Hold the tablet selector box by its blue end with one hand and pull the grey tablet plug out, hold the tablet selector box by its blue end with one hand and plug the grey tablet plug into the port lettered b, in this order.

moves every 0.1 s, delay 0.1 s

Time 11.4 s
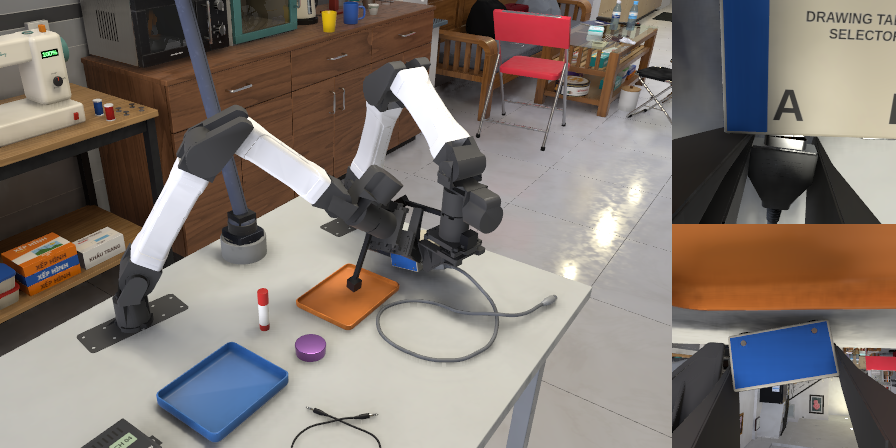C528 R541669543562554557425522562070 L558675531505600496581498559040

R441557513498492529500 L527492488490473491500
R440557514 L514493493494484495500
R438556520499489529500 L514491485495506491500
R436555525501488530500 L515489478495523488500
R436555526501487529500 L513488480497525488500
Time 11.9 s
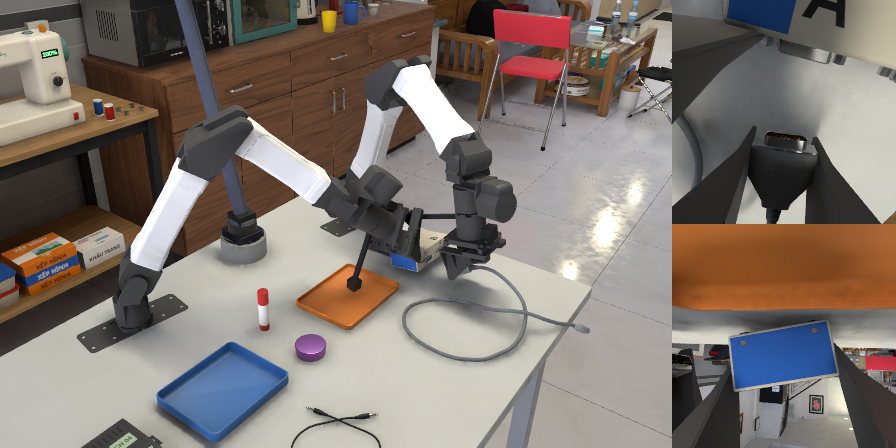C528 R541669543563554557425523562070 L566675525518598488569496573040

R439554524501488529500 L505490488499517493500
R451548516499492524500 L485498510504502505500
R464541508498496519500 L469504528509490514500
R466541507498497518500 L468505528509489514500
R466541508 L479503518506493509500
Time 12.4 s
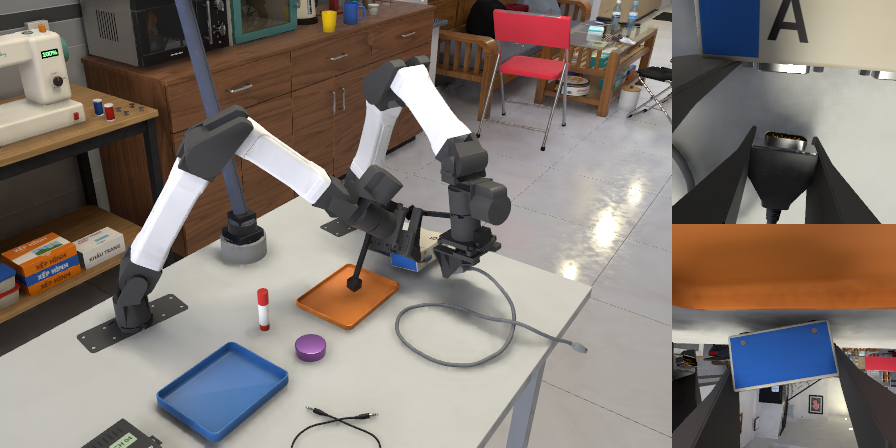C528 R541668543563553556425523562070 L562675528512599492576496564040

hold
hold
hold
R476532504497498513500 L503496504
R485526501497499510500 L509493506499499500500
R486525500497499509500 L515491512500500501500
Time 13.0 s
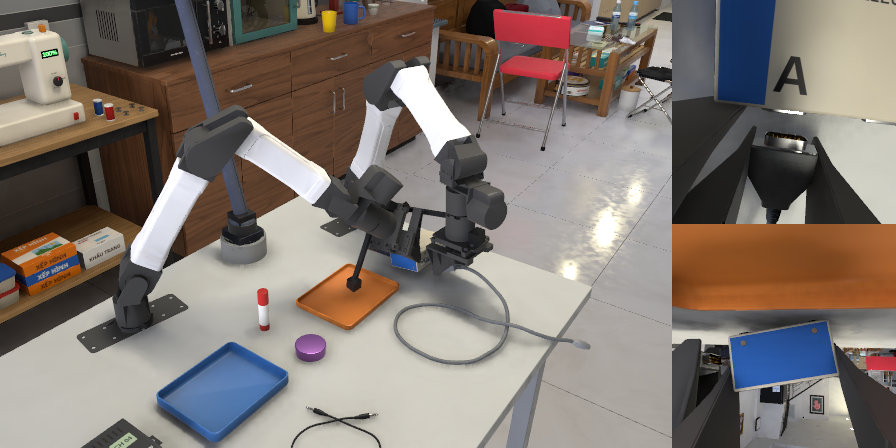C528 R541668542563553556425523562070 L559676531508600496574497567040

R486524501 L519489516
L519488517499501502500
L516488516499501502500
L509492515500501502500
L503495514500501502500
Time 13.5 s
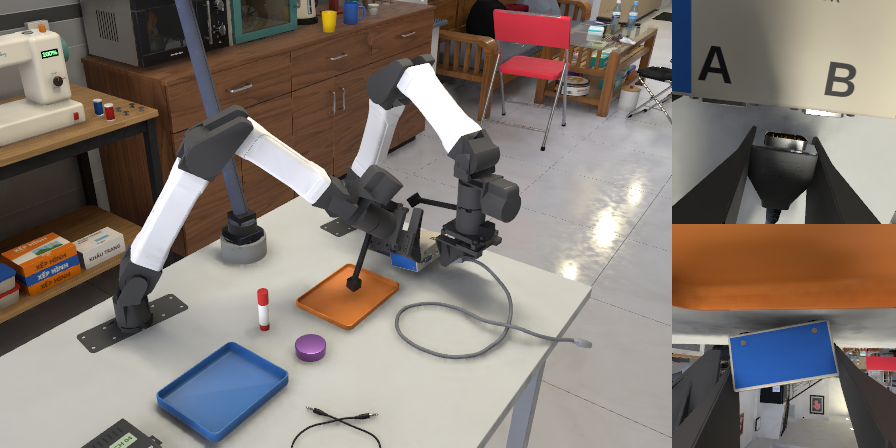C528 R541668542564553556426523563070 L565674539504600499575498566040

L500497509
hold
hold
hold
hold
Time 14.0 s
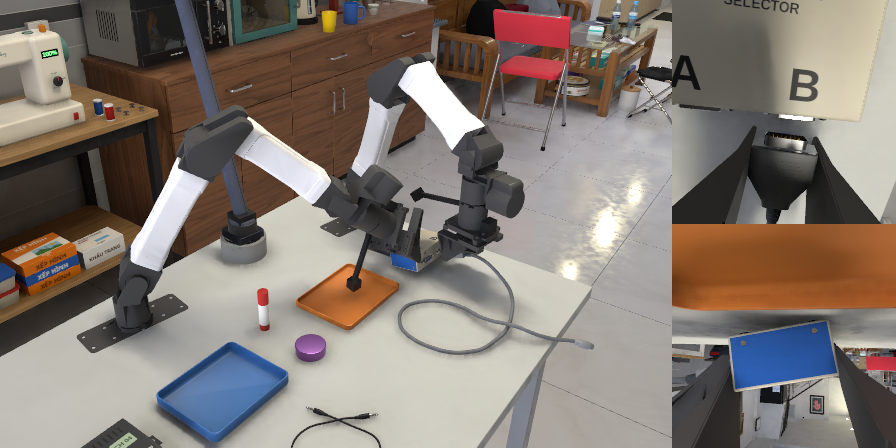C528 R541668542564553556426523563070 L565674542502600499575499566040

hold
R486524500 L499498503499500498500
R487523499497499508500 L498499503499501496500
R487523498497500508500 L496499505
R487523497 L495499508500501498500
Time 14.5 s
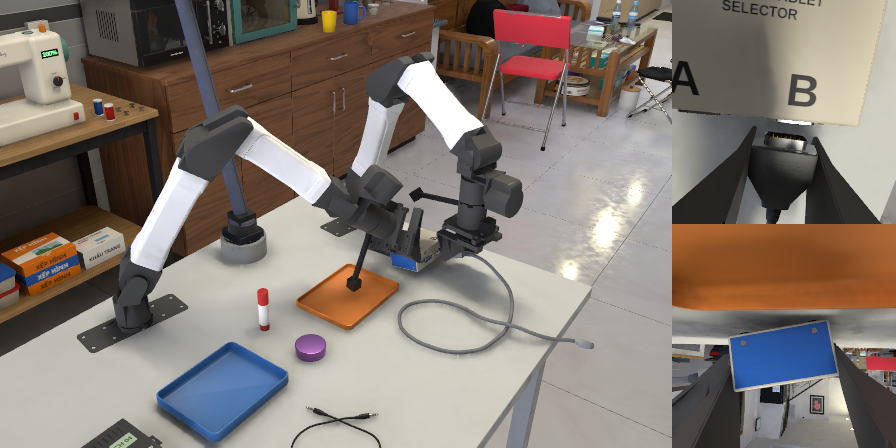C528 R541668542564553556426524563070 L565674542503600499576498565040

R489522495497501508500 L493500510501501500500
R490522493496502507500 L494501512502500501500
L495504513503500503500
R490521493 L495507515505500504500
L495507517
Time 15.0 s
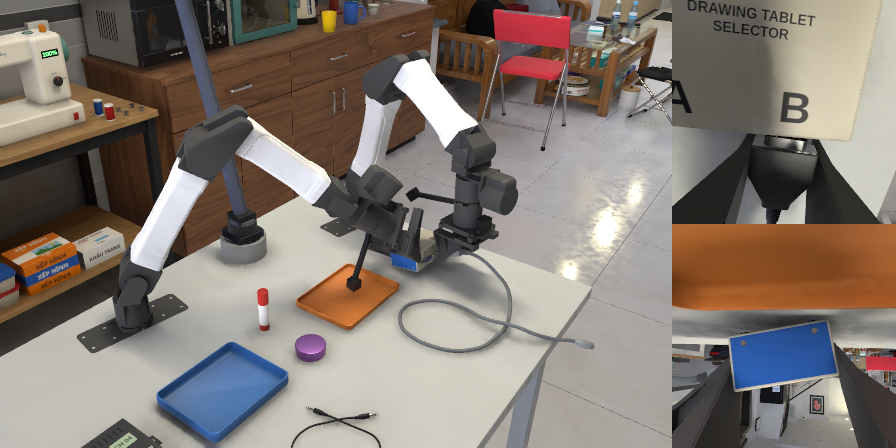C528 R541668542564554555426524563070 L564675544504600499576497565040

R491521493496502507500 L495508519506500505500
R492520491496503506500 L491507522507500507500
R494519490496504506500 L487506525510499509500
R497518486495506505500 L481504527513498511500
R501517480494508504500 L474501530516497513500
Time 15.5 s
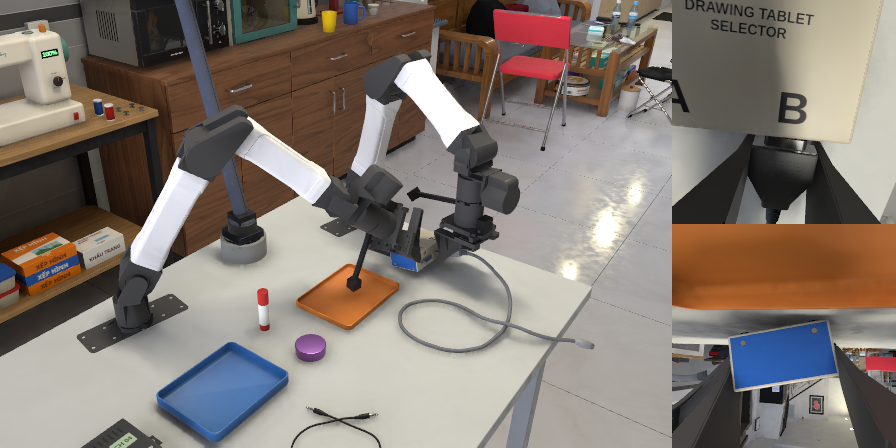C528 R542668541564554555426524563070 L564675545501600497575501566040

R505515474494510503500 L464497535520496517500
R509514469493513501500 L456494541523496521500
R510513468 L456494542523496521500
R510513468493513501500 L457493542
L457493542
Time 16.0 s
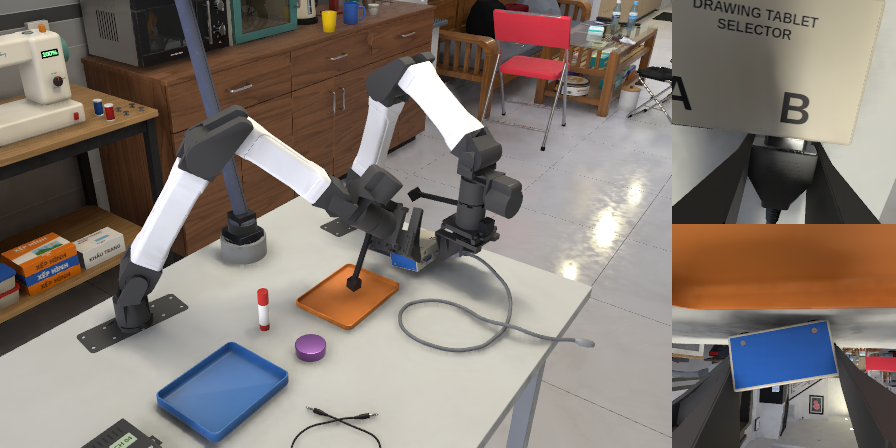C528 R542668541565554554427524563070 L563675545498600501573501568039

hold
R512512465492515500500 L454492545521499521500
R522506446490522497500 L438482563529503529500
R533500425487531493500 L421472583537506537500
R538496413485535491500 L411465596542506543500
R542492405485539489500 L403459601545503546500
R542491404 L401458596546491545500
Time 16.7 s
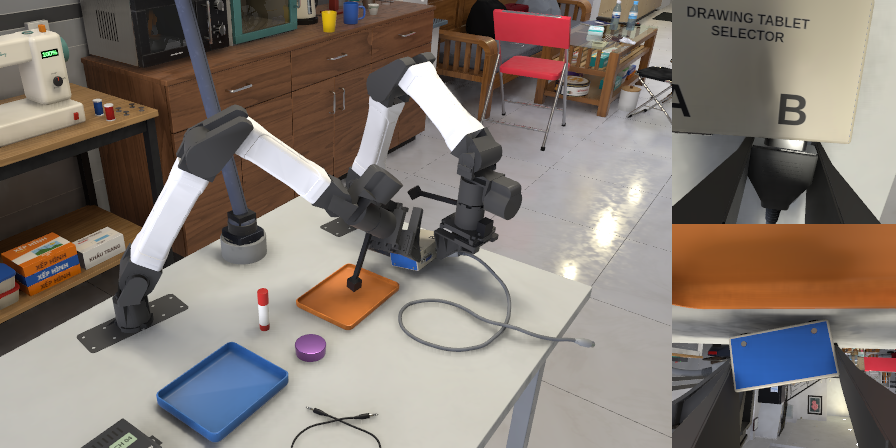C528 R542668540565554553427525563070 L561675547496600504575501566039

R543491403486540489500 L399458590547480544500
L398458587546479543500
L399458587
L402459591543499547500
L405459594542512549500
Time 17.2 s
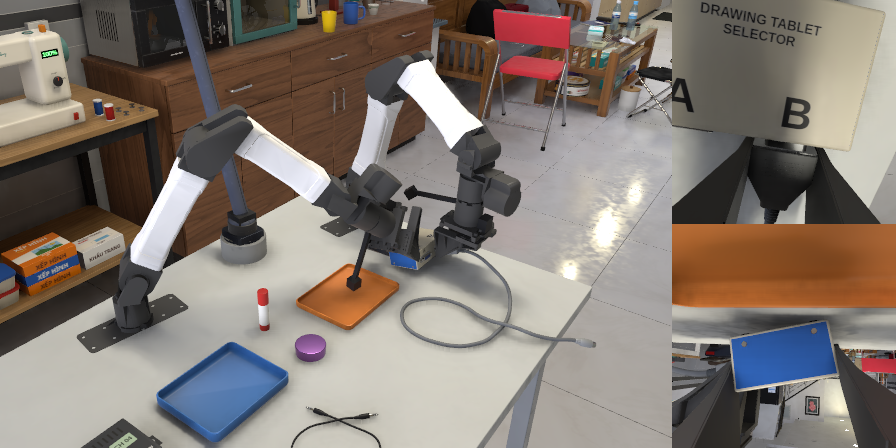C528 R542669540565555553427526563070 L560675549496600504565500576039

L406459595542515549500
L406459595
L404459591544498546500
L401459588545489545500
L400459587545487545500
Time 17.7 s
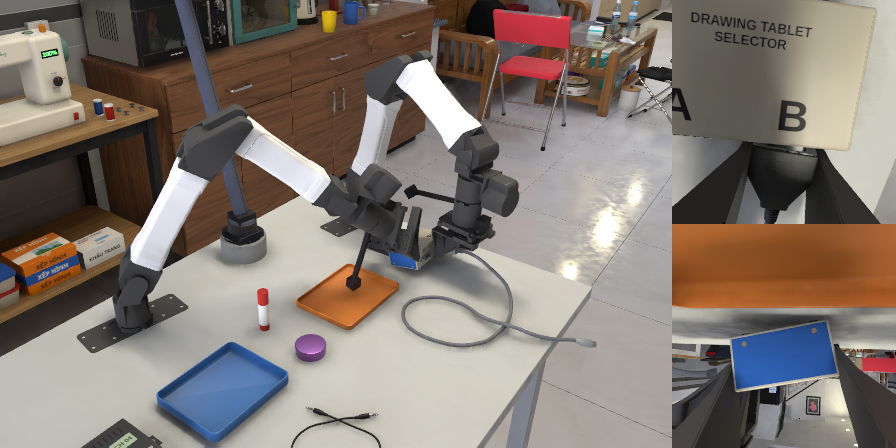C528 R542669540565555553427525563070 L560675549496600504571500570039

hold
L402460589543500548500
L403460591543505548500
hold
R542492407486538489500 L407462586541503545500
R530500430489529494500 L429476566530502534500
R516509455492519499500 L455491542518503521500
R502516476495510503500 L481499519507503510500
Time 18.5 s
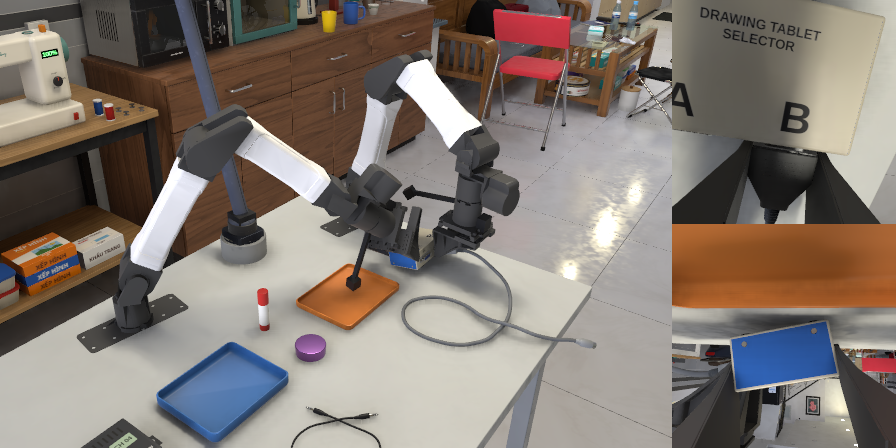C528 R541669541564554554426525563070 L560675549496600503567500575039

R488522493497502508500 L503504500498503500500
R476529504498497512500 L518502485493503493500
R467534510499493515500 L528500473489503488500
R466535510499493516500 L529499473488502488500
R468534506498494515500 L527499475489502489500
R478529497497498512500 L514500486494502494500
R487524489496501508500 L503501497499501499500
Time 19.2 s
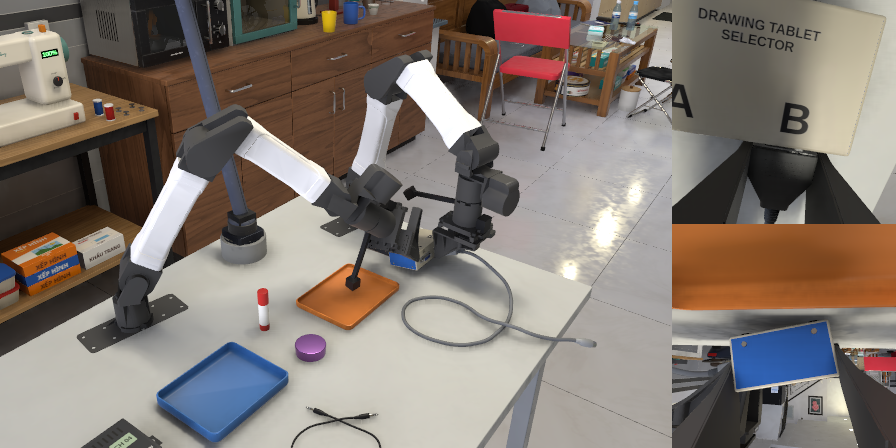C528 R540668543563554557425523562070 L562675547499600500568501574039

R488523488496502508500 L501501500500501500500
R488523491
R487523491496501508500 L502501500
R487522492
hold
R488523494499500510500 L503503500502502501500
R490522496501500512500 L504505501504502502500
R492521496504500514500 L504507500506502505500
R494519496505499515500 L505508499507501508500
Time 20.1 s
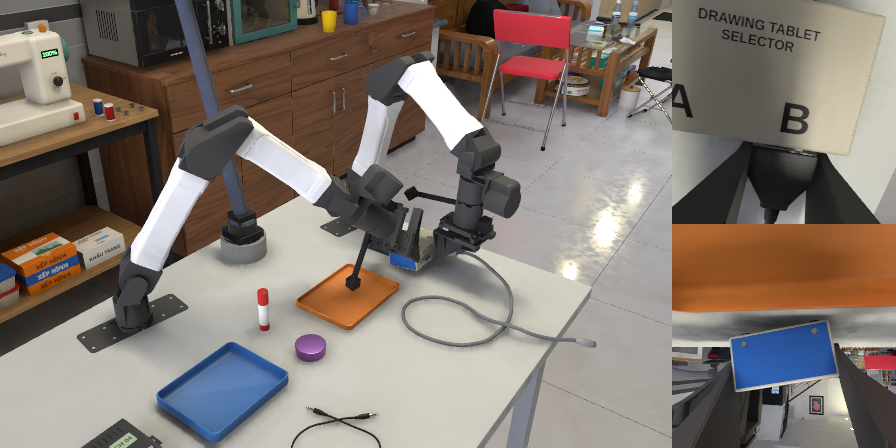C528 R541669542562554557425520563070 L562676548496600503568501573039

R495518497506499515500 L504508499508500509500
R495516498506499514500 L504508499507500508500
R496514499506499512500 L505506499506501506500
R497511500505499510500 L505505499505500505500
R497508501503498506500
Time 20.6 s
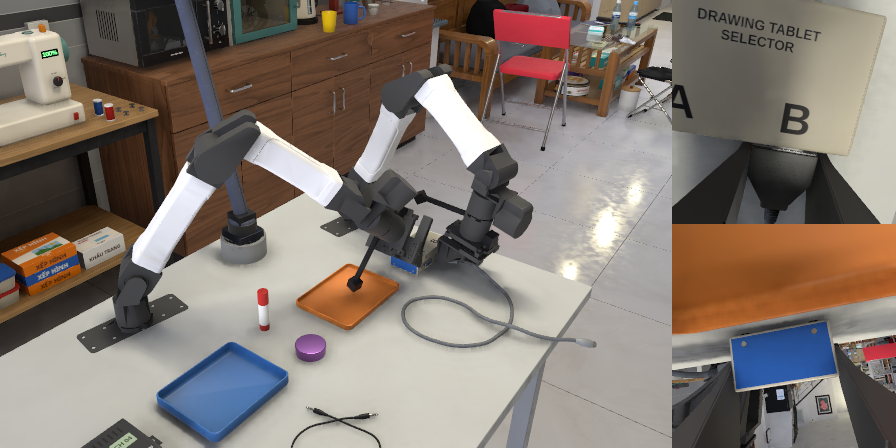C528 R542670541555555562423504564070 L562679547484598513568501573039

R498505502502498504510 L504501498501500501521
R498505503501498503500
hold
R498505501501499502500
R498504500 L503500500
R495501498 L504494499
